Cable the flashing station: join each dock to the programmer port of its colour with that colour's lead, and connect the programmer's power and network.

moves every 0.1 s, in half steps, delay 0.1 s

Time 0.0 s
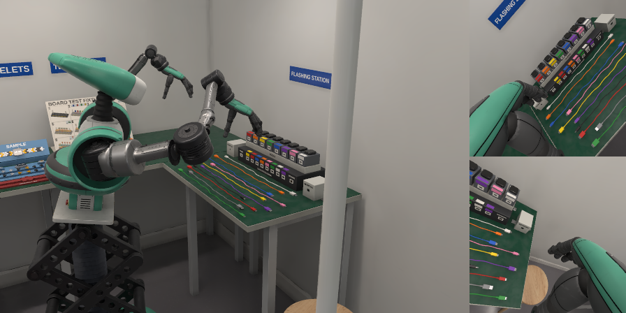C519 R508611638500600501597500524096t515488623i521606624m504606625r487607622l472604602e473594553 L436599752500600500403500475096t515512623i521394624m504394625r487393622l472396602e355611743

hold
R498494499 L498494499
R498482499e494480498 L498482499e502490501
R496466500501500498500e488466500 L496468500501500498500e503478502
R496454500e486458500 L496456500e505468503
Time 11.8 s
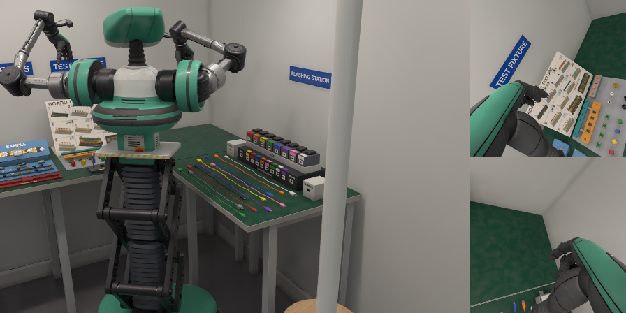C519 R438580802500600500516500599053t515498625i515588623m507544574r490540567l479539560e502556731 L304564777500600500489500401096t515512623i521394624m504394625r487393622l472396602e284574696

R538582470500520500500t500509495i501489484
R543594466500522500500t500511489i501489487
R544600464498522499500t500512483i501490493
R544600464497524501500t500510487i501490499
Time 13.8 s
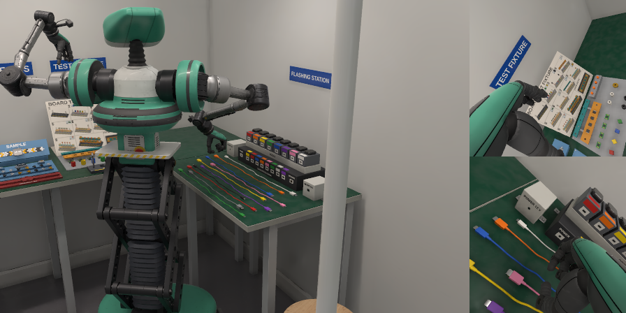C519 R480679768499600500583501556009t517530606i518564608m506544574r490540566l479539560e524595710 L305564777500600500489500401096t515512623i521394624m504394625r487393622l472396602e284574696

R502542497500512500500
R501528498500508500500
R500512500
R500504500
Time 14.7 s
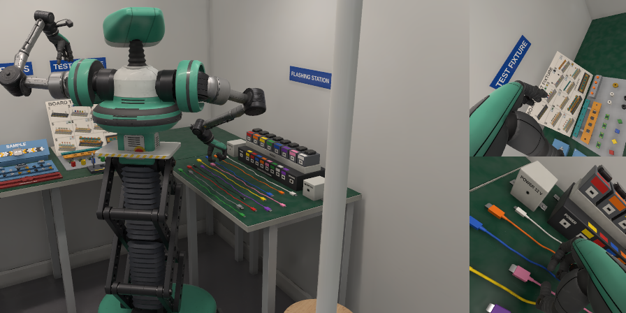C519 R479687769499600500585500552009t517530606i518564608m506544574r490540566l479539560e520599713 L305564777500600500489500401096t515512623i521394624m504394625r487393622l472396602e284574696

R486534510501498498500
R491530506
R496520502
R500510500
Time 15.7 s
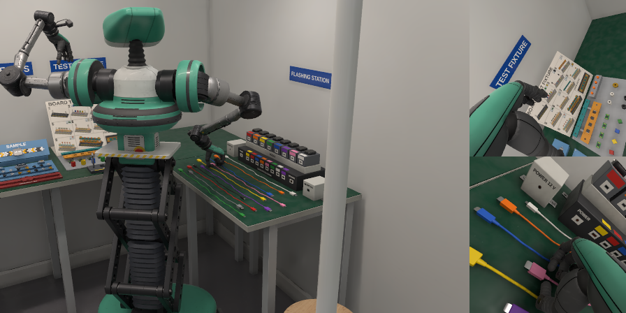C519 R477692771500600501585499553006t517532607i518563608m506543574r490540566l479539560e517602715 L304564777500600500489500401096t515512623i521394624m504394625r487393622l472396602e284574697

Rt500502500i500495500
hold
Rt500502500i500495500
hold
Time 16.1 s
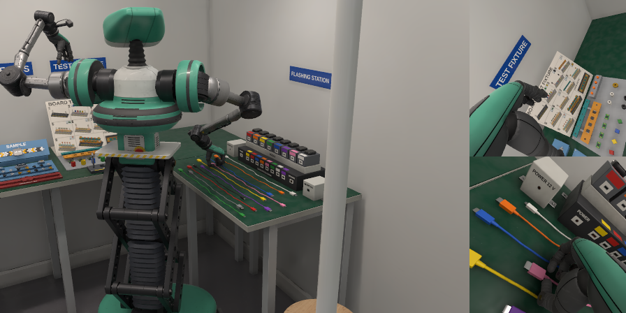C519 R478692771500600501585499553002t517535607i518561608m506543574r490540566l479539560e517602715 L305564777500600500489500401096t515512623i521394624m504394625r487393622l472396602e284574697

Ri501495500
Rt501502500i501495500
Rt500502500
Rt500502500i500495500
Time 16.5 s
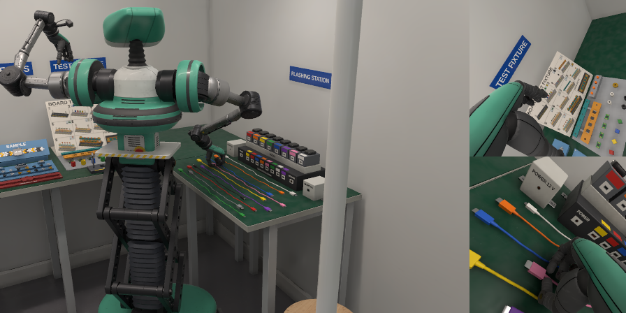C519 R478692771500600501585499552000t518537607i519559608m506543574r490540566l479539560e517602715 L305564777500600500489500401096t515512623i521394624m504394625r487393622l472396602e284574697

Rt500502500i500495500
Ri500494500
Rt500503500i501494500
R496506495t500504499
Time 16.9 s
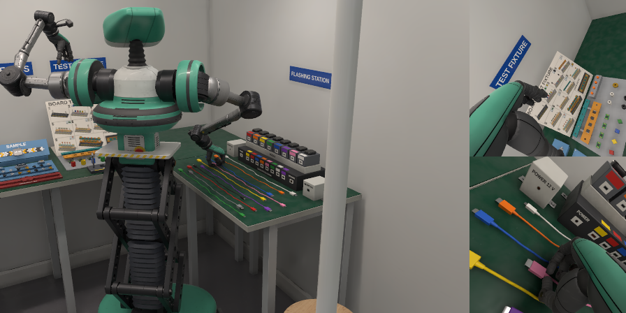C519 R478692771500600501585499552000t518539607i518557608m506543574r490540566l479539560e517602715 L305564777500600500489500401096t515512623i521394624m504394625r487393622l472396602e284574697

Rt500501499i501494499
Rt501504497i501495497m501500499r500500499l500500499
Ri501495497m501500498r500500498l500500498
hold
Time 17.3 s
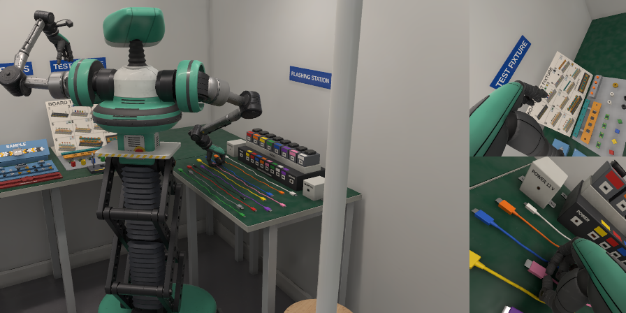C519 R478692771500600501585499552000t518540606i519555608m506543574r490540566l479539559e517602715 L305564777500600500489500401096t515512623i521394624m504394625r487393622l472396602e284574696

Rm500500498r500500498
Rt500503498l500500499
hold
hold
R498500496
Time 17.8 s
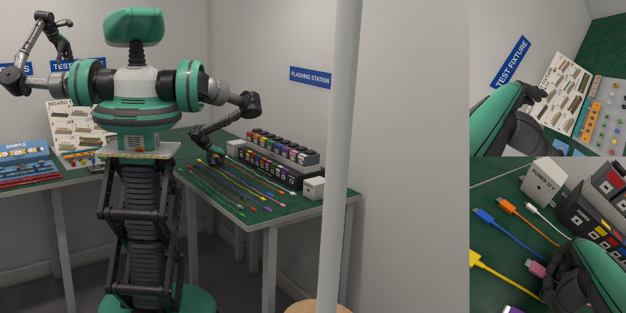C519 R478692771500600501585499552000t518540606i519556608m507543571r490540563l479539557e517602715 L305564777500600500489500401096t515512623i521394624m504394625r487393622l472396602e284574696

R498494496e500492504
R498480499500506500500
R500464500500512500500
R501450498500522500500
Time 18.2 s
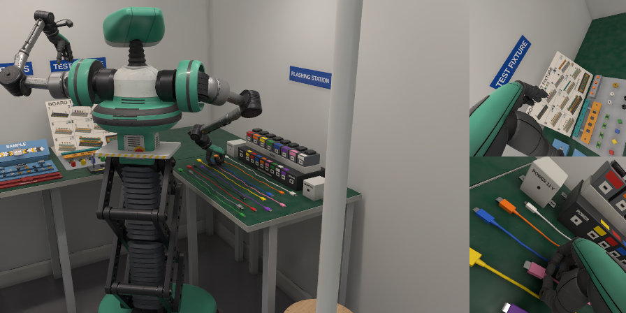C519 R477690771500600501586499550000t518540606i519555608m507543571r490540563l479539557e517601716 L304564777500600500489500401096t515512623i521394624m504394625r487393622l472396602e284574696

R503446495500532500500
R508450491501538498500
R517462480501540498500
R529478469503542499500
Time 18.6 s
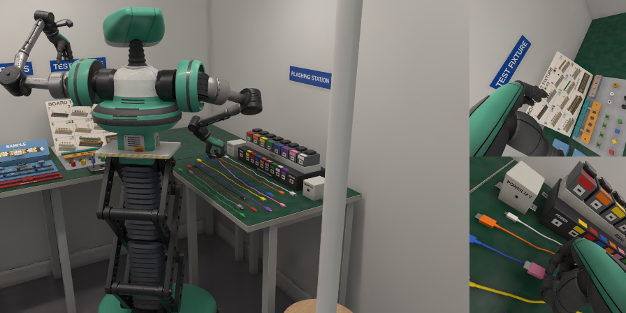C519 R479680769501600501595499530000t518540606i519555608m507543571r490540563l479539557e518599716 L304564777500600500489500401096t515512623i521394624m504394625r487393622l472396602e284574696

R538490460502542501500
R542498453500542500500
R545498453501540498500
R545500453501540498500
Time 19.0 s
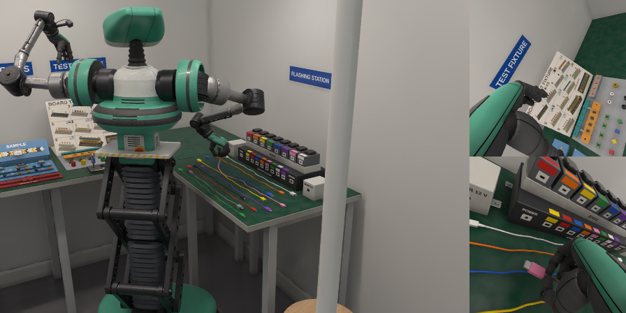C519 R486678761501600503600499501000t518540606i519555608m507543571r490540563l479539557e522599711 L305564777500600500489500401096t515512623i521394624m504394625r487393622l472396602e284574696

R544500454503542499500
R545500453500542500500
R545498453500542500500
R544498454500540500500
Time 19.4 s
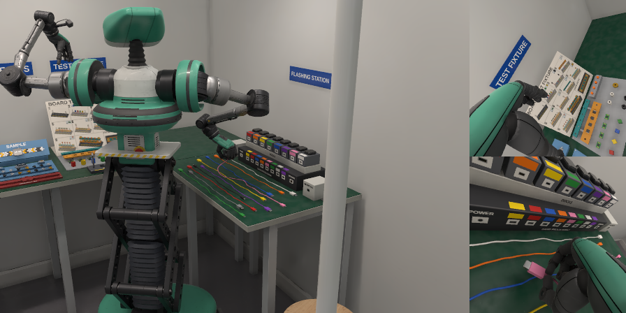C519 R496678750502600503595499469000t518540606i519555608m507543571r490540563l479539557e527598704 L304564777500600500489500401096t515512623i521394624m504394625r487393622l472396602e284574696

R544500454503540499500
R545500453503540499500
R545500453500542500500
R544498454500542500500
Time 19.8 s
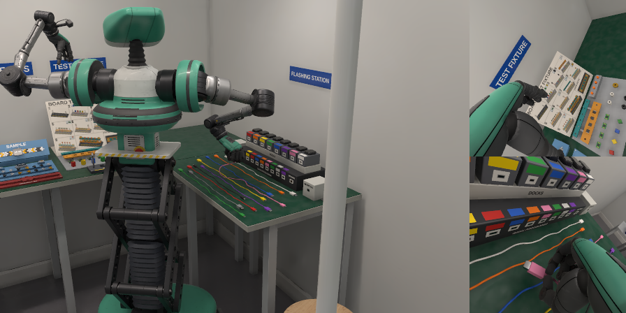C519 R505678741504600504582499443000t518540606i519555608m507543571r490540563l479539557e531596696 L304564777500600500489500401096t515512623i521394624m504394625r487393622l472396602e284574696

R544498454500542500500
R544500454503540499500
R544502457503538499500
R545506467500534500500
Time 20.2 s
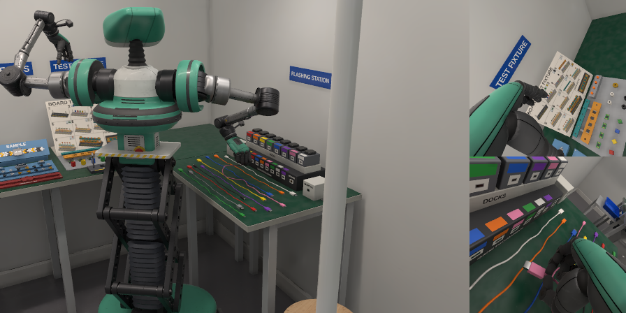C519 R513678733505600504565500424000t518540606i519555608m507543571r490540563l479539557e535592688 L304564777500600500489500401096t515512623i521394624m504394625r487393622l472396602e284574696

R546512480500526500500
R544522498500516500500
R540528509500508500500
R529524514
